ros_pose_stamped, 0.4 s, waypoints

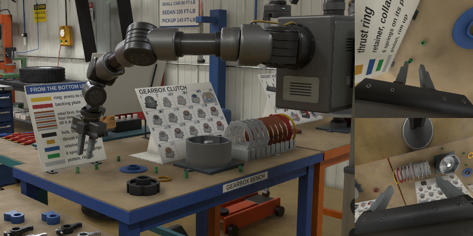R 356 -149 1272, 0 0 -100, 0 100 0, 110. L 662 498 891, 22 6 -97, -94 -27 -23, 28. Camera -720 1420 1268, 71 -69 -16, -70 -71 0
right_pose: {position: {x: 0.3559, y: -0.1489, z: 1.2720}, orientation: {x: 0.000, y: -1.000, z: 0.000, w: 0.000}}
right_gripper: {position: 0.1100}
left_pose: {position: {x: 0.6623, y: 0.4982, z: 0.8905}, orientation: {x: -0.793, y: 0.598, z: -0.072, w: 0.090}}
left_gripper: {position: 0.0276}

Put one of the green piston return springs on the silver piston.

right_pose: {position: {x: 0.3560, y: -0.1495, z: 1.2720}, orientation: {x: 0.000, y: -1.000, z: 0.000, w: 0.000}}
left_pose: {position: {x: 0.6785, y: 0.5141, z: 0.8592}, orientation: {x: -0.784, y: 0.608, z: -0.075, w: 0.097}}
